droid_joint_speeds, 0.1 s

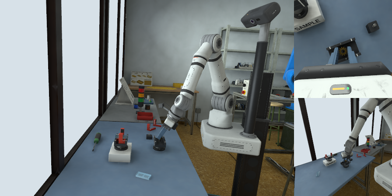R joints -52 26 128 -70 25 -60, 414 315 74, 48 -2 -88, -5 -100 0, 26. Torso joints 491. Base. Camera 295 1345 469, 19 -97 -18, -98 -20 6

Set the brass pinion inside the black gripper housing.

[0.00, 0.09, -0.01, -0.15, -0.02, 0.16, 1.00, 0.000, 0.000, 0.000, 0.00]
